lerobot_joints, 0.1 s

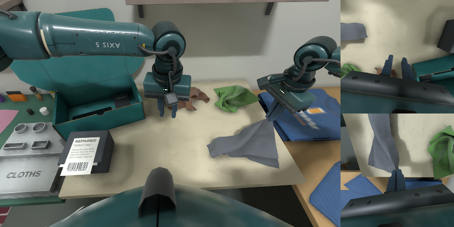R joints 103 67 -112 106 -88 79 -66, 432 -340 107, 0 0 -100, 97 24 0, 2. L joints 100 12 -101 92 -81 81 -111, 432 -15 143, 1 0 -100, 18 98 1, 24. Torso joints 432. Base. Head -3 48. Camera 108 -4 498, 67 -4 -74, -5 -100 0
{"right_j1.pos": 103.3, "right_j2.pos": 66.7, "right_j3.pos": -112.2, "right_j4.pos": 106.1, "right_j5.pos": -87.7, "right_j6.pos": 79.0, "right_j7.pos": -65.9, "right_grip.pos": 2, "left_j1.pos": 99.7, "left_j2.pos": 11.5, "left_j3.pos": -100.9, "left_j4.pos": 92.1, "left_j5.pos": -81.3, "left_j6.pos": 81.0, "left_j7.pos": -111.3, "left_grip.pos": 22, "t1.pos": 432.1, "forward.pos": 0.0, "left.pos": 0.0, "turn_left.pos": 0.0, "pan.pos": -3.1, "tilt.pos": 48.0}

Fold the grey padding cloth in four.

{"right_j1.pos": 103.3, "right_j2.pos": 66.7, "right_j3.pos": -112.2, "right_j4.pos": 106.1, "right_j5.pos": -87.7, "right_j6.pos": 79.0, "right_j7.pos": -65.9, "right_grip.pos": 2, "left_j1.pos": 99.6, "left_j2.pos": 10.8, "left_j3.pos": -101.1, "left_j4.pos": 91.7, "left_j5.pos": -81.3, "left_j6.pos": 80.8, "left_j7.pos": -107.4, "left_grip.pos": 27, "t1.pos": 432.1, "forward.pos": 0.0, "left.pos": 0.0, "turn_left.pos": 0.0, "pan.pos": -3.1, "tilt.pos": 48.0}
